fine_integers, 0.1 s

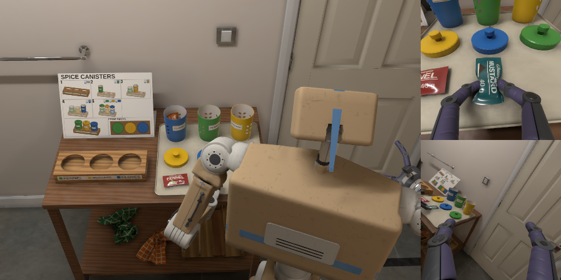R 356 -181 374, 66 75 -7, 70 -57 43, 126, tips 0 -74 146, 0 74 147. L 324 424 18, 74 27 -62, 35 -94 1, 28, tips 0 20 147, 0 -24 147. Base. Camera -818 -2 1457, 67 25 -70, 36 -93 1
35573,-18057,37413,-16895,-12728,-19311,12610,0,-7438,14612,0,7363,14674,32398,42448,1778,-26546,-4834,-12912,2774,0,2005,14656,0,-2429,14684,0,0,0

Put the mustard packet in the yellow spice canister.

35585,-18050,37415,-16905,-12742,-19304,12610,0,-7436,14613,0,7360,14675,32421,42489,1847,-26550,-4734,-12865,1161,0,1395,14448,0,-1605,14477,6,-4,-1
